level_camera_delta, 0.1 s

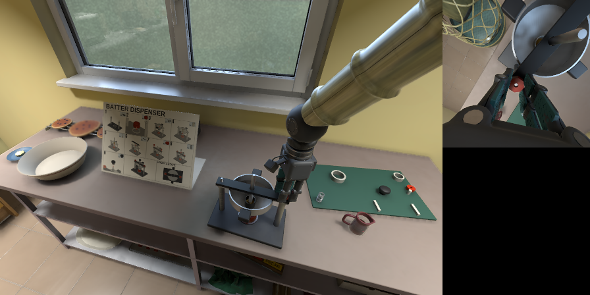R 185 476 387, -1 100 -1, -6 1 100, 24. Base. Camera 663, 0 63 78, 100 0 0

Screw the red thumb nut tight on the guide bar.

R499501500499558498476 B500500500
